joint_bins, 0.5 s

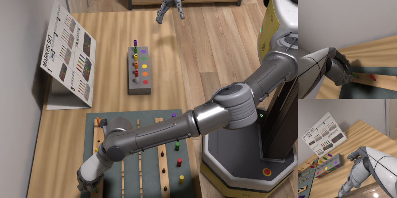R joints 30 81 -40 118 -87 28 -103, 526 -186 139, -2 90 -43, 91 -16 -38, 104, tips 9 -10 133, 25 112 135, 6 113 135, -11 113 131. L joints 92 79 -119 56 -82 42 -134, 700 662 120, 0 0 -100, -70 -71 0, 22, tips 15 -31 134, 26 -70 136, 7 -70 136, -11 -43 71. Torso joints 660. Base. Camera 460 1104 1145, 8 -62 -78, -99 -13 0

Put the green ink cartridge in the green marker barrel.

128 128 128 128 128 128 128 255 128 128 128 128 128 128 128 128 128 128 128 128 123 126 127 128 126 124 134 56 128 128 128 128 128 128 128 128 128 128 128 128 128 128 128 128
